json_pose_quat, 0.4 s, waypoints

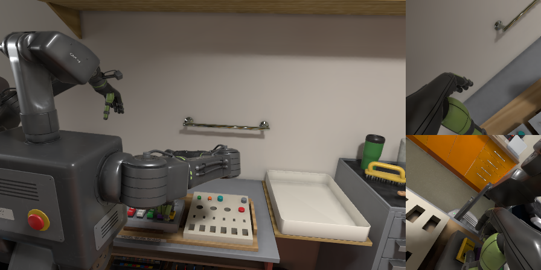R 380 -148 80, 0 -1 -100, -100 -10 0, 27, tips 16 18 106, 17 75 108, 6 44 74, -10 40 65, -21 39 58. L 528 149 427, 0 0 -100, -100 0 0, 96, tips 15 12 123, 21 -106 124, 4 -106 125, -13 -107 122, -28 -104 102. Base. Camera -393 -434 681, 93 20 -31, 22 -98 3
{"right": {"position": [0.380, -0.148, 0.080], "rotation": [0.002, 0.741, -0.671, 0.004], "gripper": 0.027, "thumb": [0.016, 0.018, 0.106], "index": [0.017, 0.075, 0.108], "middle": [0.006, 0.044, 0.074], "ring": [-0.010, 0.040, 0.065], "little": [-0.021, 0.039, 0.058]}, "left": {"position": [0.528, 0.149, 0.427], "rotation": [0.001, 0.707, -0.707, -0.001], "gripper": 0.096, "thumb": [0.015, 0.012, 0.123], "index": [0.021, -0.106, 0.124], "middle": [0.004, -0.106, 0.125], "ring": [-0.013, -0.107, 0.122], "little": [-0.028, -0.104, 0.102]}, "base": [0.000, 0.000, 0.000]}

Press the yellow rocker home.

{"right": {"position": [0.374, -0.147, 0.064], "rotation": [0.001, 0.743, -0.669, 0.004], "index": [0.017, 0.076, 0.108], "middle": [0.007, 0.044, 0.074], "ring": [-0.010, 0.041, 0.066], "little": [-0.021, 0.039, 0.059]}, "left": {"rotation": [0.001, 0.707, -0.707, 0.000]}}
